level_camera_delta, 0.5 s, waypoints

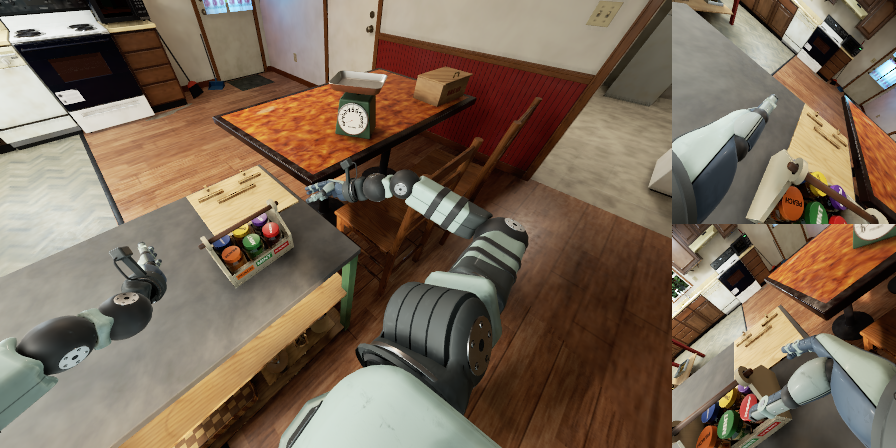R -77 455 521, -94 26 -22, -11 38 92, 80, tips 13 -7 104, 20 85 106, 6 85 105, -8 34 55. L -366 442 328, 33 23 92, 89 -41 -22, 23, tips 47 -87 63, 22 -118 85, 3 -129 85, -15 -122 82. Base. Head -50 48. Camera 639, 0 75 67, 100 0 0

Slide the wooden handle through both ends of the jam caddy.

R498500499500500500499t500500500i500499500m500500500r500500499 L497500498500500500501t500500500i500498497m500500500r500500500
